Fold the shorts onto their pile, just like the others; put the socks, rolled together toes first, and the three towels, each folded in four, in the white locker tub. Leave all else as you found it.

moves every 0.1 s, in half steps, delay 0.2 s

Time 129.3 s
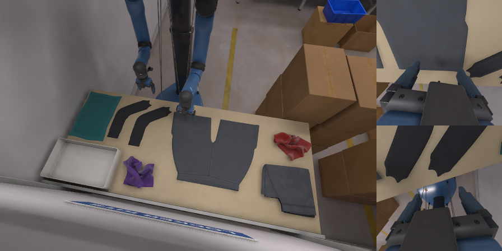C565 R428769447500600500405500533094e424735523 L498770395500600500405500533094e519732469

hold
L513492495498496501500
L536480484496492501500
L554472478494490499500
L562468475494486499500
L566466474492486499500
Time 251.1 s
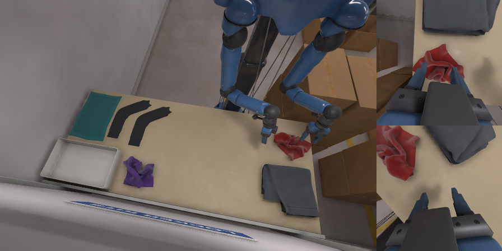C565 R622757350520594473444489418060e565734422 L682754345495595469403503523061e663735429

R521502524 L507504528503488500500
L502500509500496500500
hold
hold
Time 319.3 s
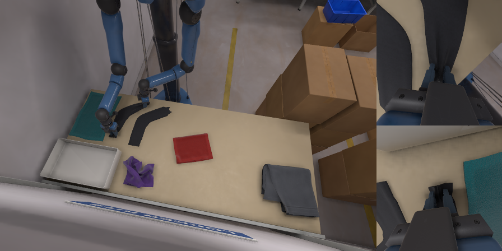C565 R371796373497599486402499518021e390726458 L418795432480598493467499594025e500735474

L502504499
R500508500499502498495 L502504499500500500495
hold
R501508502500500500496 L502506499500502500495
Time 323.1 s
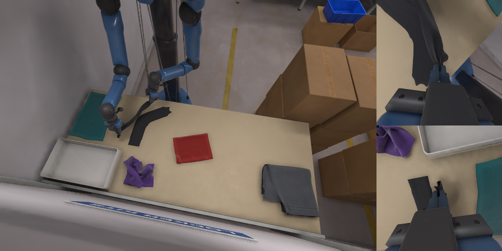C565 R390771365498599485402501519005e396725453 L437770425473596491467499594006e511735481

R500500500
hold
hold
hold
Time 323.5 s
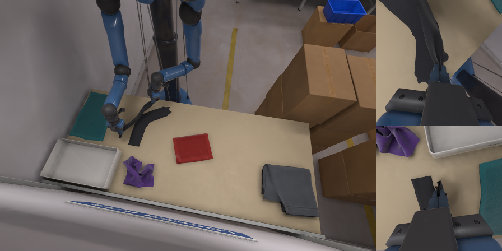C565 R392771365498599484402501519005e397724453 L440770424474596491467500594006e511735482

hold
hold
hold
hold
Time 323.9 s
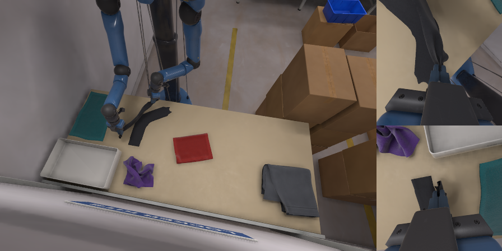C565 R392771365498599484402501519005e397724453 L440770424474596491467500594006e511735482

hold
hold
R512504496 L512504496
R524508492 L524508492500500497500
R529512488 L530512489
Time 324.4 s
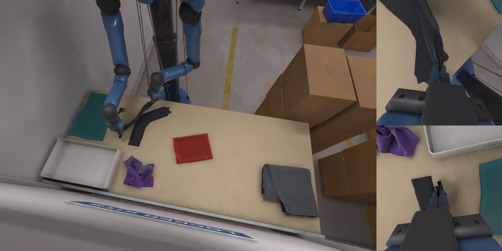C565 R392771365498599484402501519005e397724453 L440770424474596491467500594006e511735482

R530516489 L531516488500500497500
R531518488 L531520488500500497500
R530520489502498499500 L530522489500500497500
R528524491 L528526491500500497500
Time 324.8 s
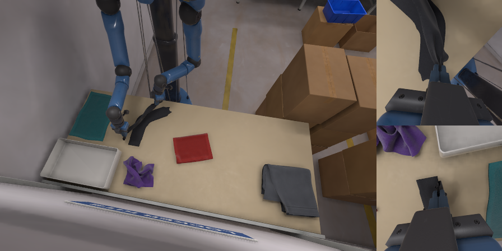C565 R399774362497599485402500519005e399723451 L446774421475597492467500594006e512735484

R525528490 L525528490500500497500
R525530490500500500500 L525532490500500497500
R524532492 L524536492500500497500
R519536492 L521536494500500497500
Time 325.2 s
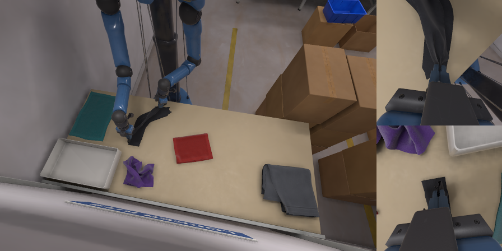C565 R405780360498599486402501518004e401722448 L452780419477597492467500594006e513734487

R516538495 L516536495500500497500
R512536496502500499500 L510536497500500497500
R506532498 L506534498500498497500
R503530500 L502530499
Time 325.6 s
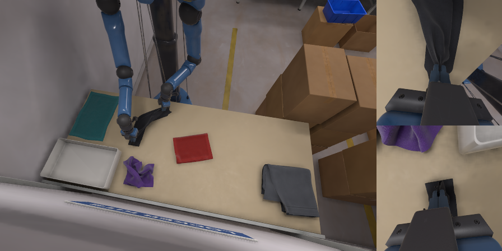C565 R409788358498599486402501518004e403720446 L457788417479598493467500594006e513734488

R500526500 L500524500
R500514500 L500514500
hold
hold
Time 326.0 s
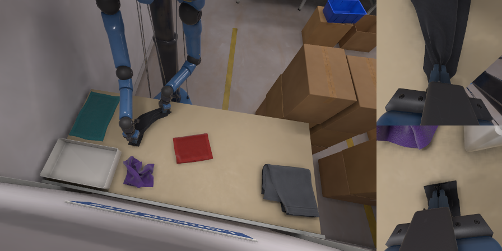C565 R410795358498599487402501518005e404718443 L457794417480598493466500594006e513734488

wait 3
R497500500501500502510 L501500502500500500510
R496500498501500502520 L502500503500500500519
R498502497 L504502505
R498502497499500498532 L504502505500500500530
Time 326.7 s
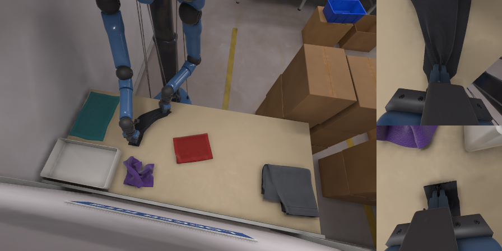C565 R409795358498599487402500518005e404718443 L457794417480598493466500594006e513734488

hold
R500502500500500500524 L501502502500500500515
R500502500
hold
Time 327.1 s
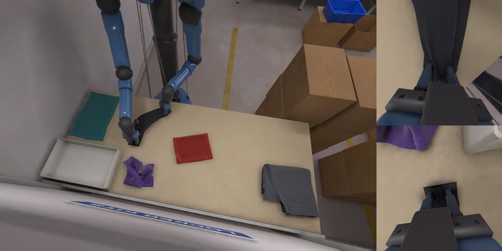C565 R409795357498599486402501518037e403717442 L458795418480598493466500594038e513734489

hold
R500500500500500500513 L500500500500500500512
hold
hold
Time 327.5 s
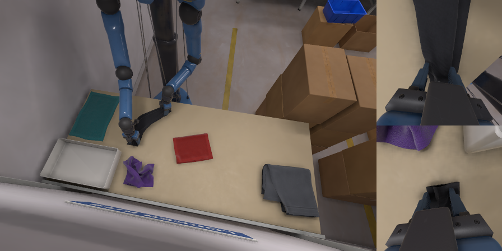C565 R409795357498599487402501518062e403717442 L458795418480598493466500594062e513734489

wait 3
R498498501 L500498500
R498496501 L500496500
R500492500 L500492500
R500486500 L501486502
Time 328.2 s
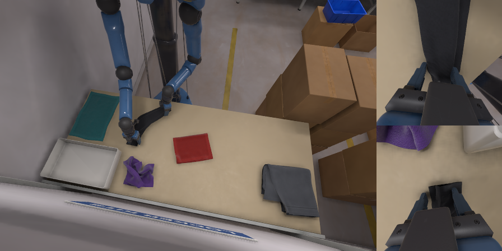C565 R409795357498599487402501518062e403717442 L458795418480598493466500594062e513734489

R501480502 L504480502
R501474504 L507474502
R501466504 L507468502
R502460506 L508460504
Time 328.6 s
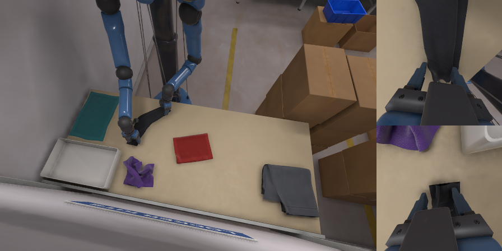C565 R409791358498599487402501518062e403718443 L459791418480598493466500594062e513734490

R501456507 L508456504
R501456507 L507458502
R501460504 L507462502
R501472502 L506472501
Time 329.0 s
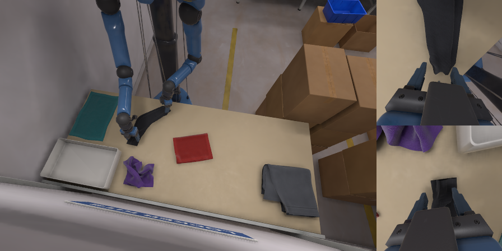C565 R409782359498599486402501518062e403720446 L460782419480598493466500594062e514734491

R501484502 L504482502
R500492503
L500498500
R500500500
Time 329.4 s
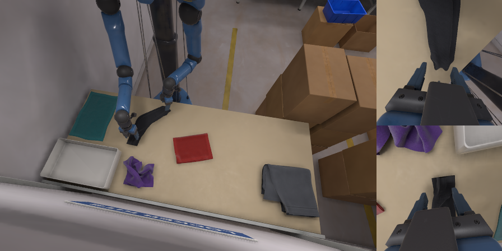C565 R409777360498599486402501518062e403721447 L461777419480598493466500594062e514734491

hold
L500500500502500499500
R500498500501492502500 L502498499506494501500
R497498500500482503500 L502498496511488504500
R497500500500478503500 L503498495514484505500
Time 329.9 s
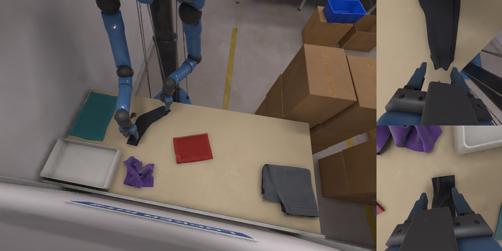C565 R409777360498599487402501518062e403721447 L461777419480598493466500594062e513734491

R498502501501478502500 L503498495514482505500
R500500500501476502500 L503498495515482506500
R499500498501476502500 L506498495517482505500
R497500500502474503500 L506498495517480505500
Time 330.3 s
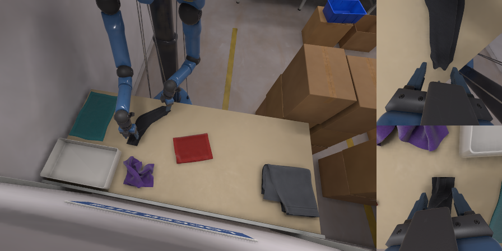C565 R409777360498599487400499503062e403721447 L462776418477597500456490589062e511734488

R497498500502474503500 L503496495517480505503
R497498500500474503500 L503496495517480505500
R497500500500472503497 L505496493518478506500
R497502500502470503500 L504496492518478506500
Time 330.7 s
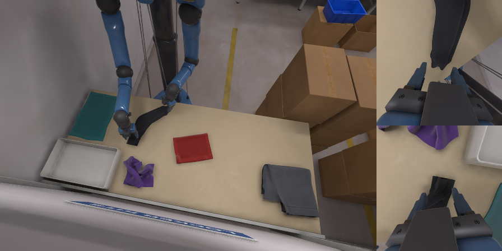C565 R409777359499599488401497483062e403720446 L463776417473596509444477580062e508735485

R497500500502470503500 L504496492519478505500
R497500500502470503500 L504496492521476507500
R497502500502470503500 L504496492519476508500
R497500500500468503500 L504496492521476507500
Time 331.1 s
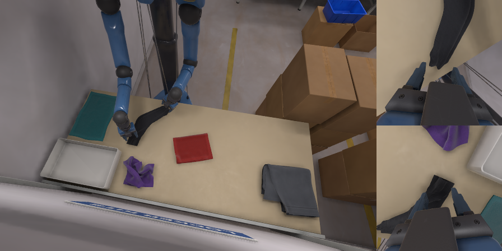C565 R408777359500599489408495461059e402720446 L464775415466593517433464565065e506735481

R497500502500466503500 L505494491521476507500
R497502502502466503500 L505494491521474507500
R497502500502468503500 L505494491521474507500
R496500498502466503500 L504494489521474507500
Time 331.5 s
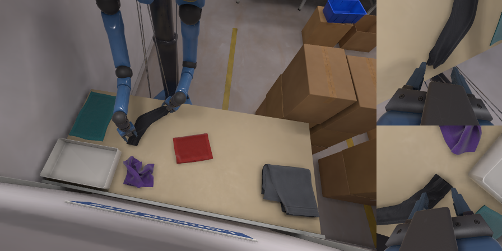C565 R407777359500599489421494439059e402720445 L465774413457587524425451544065e505735477

R496502501502466503500 L504496489522474506503
R496502501501466504500 L504496489523474507500
R497502500501464504500 L504494489522474508500
R497502500502464503500 L504494489522472508500
